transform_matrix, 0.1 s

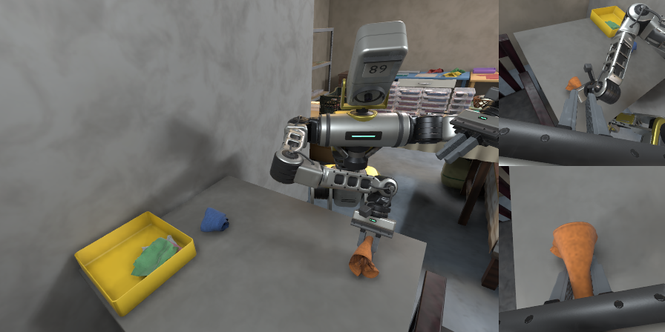R 406 -13 46, 46 -20 -87, -40 -92 0, 23. L 354 142 348, 29 -71 -64, -92 -38 0, 14. Base. Camera 982 -187 637, -86 -23 -45, -22 97 -8
right matrix: 0.794 -0.401 0.457 0.406 -0.348 -0.916 -0.199 -0.013 0.498 0.000 -0.867 0.046; gripper: 0.023
left matrix: 0.246 -0.925 0.291 0.354 -0.590 -0.381 -0.712 0.142 0.769 0.003 -0.639 0.348; gripper: 0.014
base: 0.000 0.000 0.000

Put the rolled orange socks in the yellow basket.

right matrix: 0.795 -0.401 0.455 0.407 -0.351 -0.916 -0.194 -0.014 0.495 -0.005 -0.869 0.058; gripper: 0.020
